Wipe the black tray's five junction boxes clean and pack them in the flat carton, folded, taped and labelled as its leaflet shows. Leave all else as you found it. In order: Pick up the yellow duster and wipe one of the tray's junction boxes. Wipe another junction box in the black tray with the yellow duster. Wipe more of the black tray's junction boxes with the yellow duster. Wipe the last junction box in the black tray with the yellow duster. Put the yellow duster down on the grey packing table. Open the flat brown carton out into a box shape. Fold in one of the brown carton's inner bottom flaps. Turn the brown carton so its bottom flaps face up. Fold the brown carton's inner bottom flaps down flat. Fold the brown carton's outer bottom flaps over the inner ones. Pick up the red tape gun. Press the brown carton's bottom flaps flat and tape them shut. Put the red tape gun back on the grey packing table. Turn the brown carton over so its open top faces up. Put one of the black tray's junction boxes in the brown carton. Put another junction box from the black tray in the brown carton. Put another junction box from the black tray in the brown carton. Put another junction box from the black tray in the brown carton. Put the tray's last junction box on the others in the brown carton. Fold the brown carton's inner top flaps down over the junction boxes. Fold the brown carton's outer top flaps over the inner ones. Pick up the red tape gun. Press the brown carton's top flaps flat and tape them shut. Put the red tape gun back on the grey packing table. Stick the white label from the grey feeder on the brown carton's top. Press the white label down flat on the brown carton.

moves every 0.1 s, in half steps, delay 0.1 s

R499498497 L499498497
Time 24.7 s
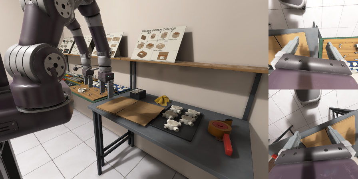C517 R458562419500600500438500579094e447449378 L408569486500600500439500579094e395451453

B504500502
B513498508
R503500499 B526497516
B538496523
B548496528
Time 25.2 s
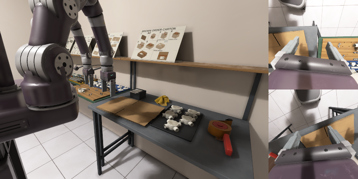C517 R462561424501600501436500577094e451449382 L410569490501600501437500577094e397451456

B555495532
B559495535
B559495535
B555495533
B549495529
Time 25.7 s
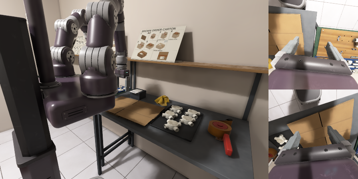C517 R479562451500600500427500568094e472449405 L419569509500600500428500569094e410452472

B540496524
B529497517
B516498510
hold
hold
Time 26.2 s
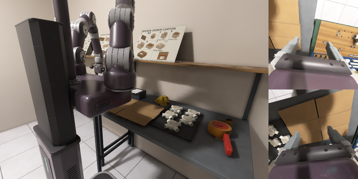C517 R487562465500600500423500563094e484449421 L423569519500600500423500564094e417451483

hold
hold
L506500502
hold
hold
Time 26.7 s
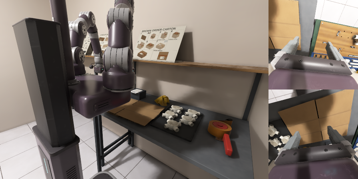C517 R486562465500600500423500563094e484449422 L423569519500600500423500564094e417452484

hold
R521508519505500498491
R549520547509500493500 L501498498
R572530568512502490500
R588536579517502489500
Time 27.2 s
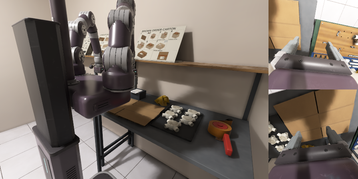C517 R493565471503600504423500563085e486452425 L423569519500600500423500564094e417451484

R598538579520502488500
R605540572520502486500
R608540565519500484500
R611542558519500484500
R615544551519500484500
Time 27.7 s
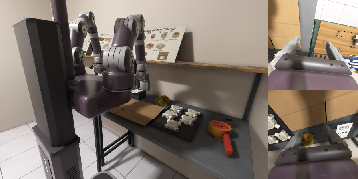C517 R520576491514597519423498564085e498466435 L423569519500600500423500564094e417451483

R618544545519500484500
R619546535517500483500
R617546526517500483500
R601538515514500486500
R580528509511500489500
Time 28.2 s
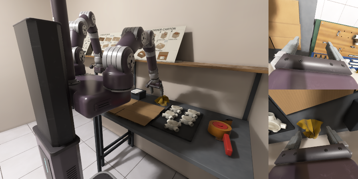C517 R550588502526591533423499564085e513484440 L423569519500600500423500564094e417451483

R548514503507500492500
R517504500
hold
hold
hold
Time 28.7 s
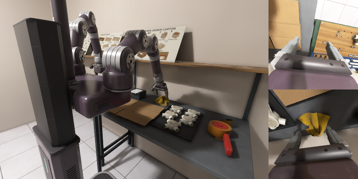C517 R558591503530588536423500564085e518491439 L423569519500600500423500564094e417451483

hold
R500498496
hold
R500496496
hold
hold
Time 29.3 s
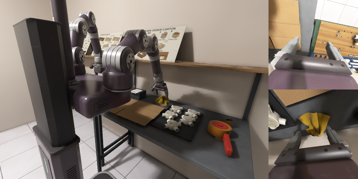C517 R558591503530588536423500564085e518490439 L423569519500600500423500564094e417451483

hold
R505512508
R511526517500498500500
R514538520
R516542519
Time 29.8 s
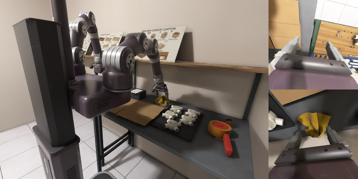C517 R560595505530588536423500563085e519494440 L423569519500600500423500564094e417451483

R515544517
R515544517
R514538514
R509528510
R505514504
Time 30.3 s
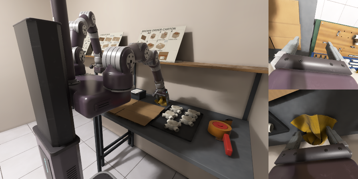C517 R564607510529589536423500563085e521510443 L423569519500600500423500564094e417451483

hold
hold
hold
R501498498500500500460
R501498498500500500460
R499498497502500501490
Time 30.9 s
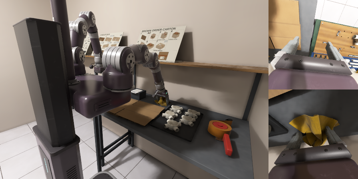C517 R564608511530588536423500563065e521513443 L423569519500600500423500564094e417451483

R499498497502500501490
R499498497500500500460
R499498497500500500490
R499498497501500498492
R501498498500500500490
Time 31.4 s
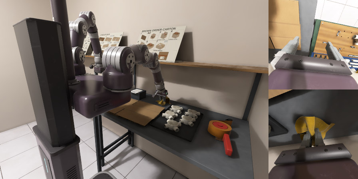C517 R564608511529588536423500563021e521513443 L423569519500600500423500564094e417451483

R499498497500500500495
R500498496500500500495
hold
hold
hold
